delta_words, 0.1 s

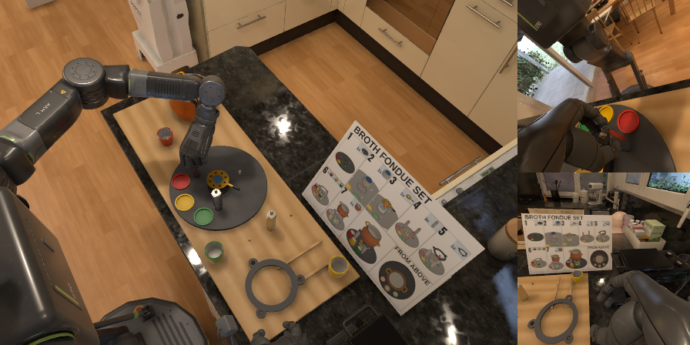R 35 847 172, -8 85 52, 99 1 14, 35, tips 15 21 124, 24 71 125, 6 72 125, -10 40 66, -22 39 60. L -175 975 661, 1 100 -1, 47 0 88, 13, tips 27 -32 123, 23 -65 126, 4 -56 123, -10 -43 56, -22 -42 51. Base. Camera 1074, 0 84 54, 100 0 0

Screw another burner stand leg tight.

R left 1 up 2 tipaway 0 close 1t500500500m500499500r500500500l500500500 L left 6 away 2 tipaway 1 cw 1 tipleft 1 close 13t495497499i500504499m501499500r500500500l500500500 B500500500
